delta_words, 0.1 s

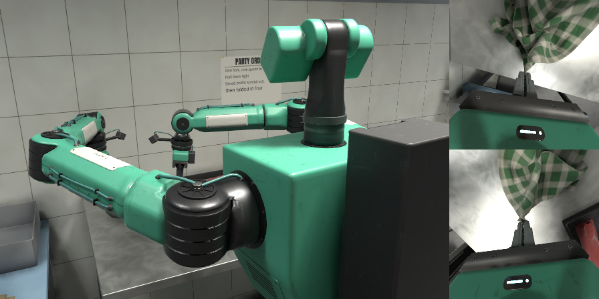R -159 438 1157, -11 99 -2, -7 1 100, 2. L -404 438 1172, 10 99 7, 52 1 -85, 3. Base. Camera 567, -1 27 96, 100 3 0

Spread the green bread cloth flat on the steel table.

R right 23 up 19 near 1 ccw 6 tipleft 1 open 2 L right 11 up 19 near 9 tipaway 1 cw 2 tipright 2 open 2 B500500500
